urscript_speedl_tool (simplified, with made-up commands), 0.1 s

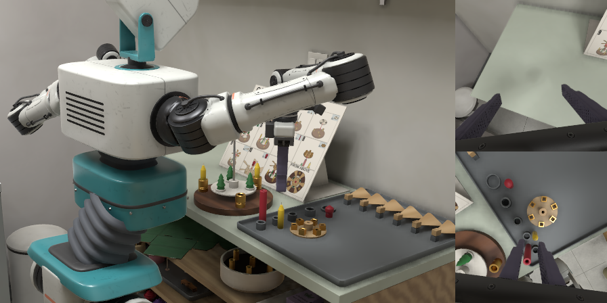R 143 498 1440, 0 100 1, -7 1 -100, 29. L -286 459 1931, 24 87 44, 87 0 -48, 128. Base. Camera 618, 1 28 96, 100 -2 0

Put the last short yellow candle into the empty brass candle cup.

right: speedl(in_tool([0.002, 0.016, 0.065, 0.00, 0.00, 0.00]), a=5)
right: rq_move(197)
left: speedl(in_tool([0.000, 0.000, 0.000, 0.00, 0.00, 0.00]), a=5)
left: rq_move(0)
set_base([0.000, 0.000, 0.00])
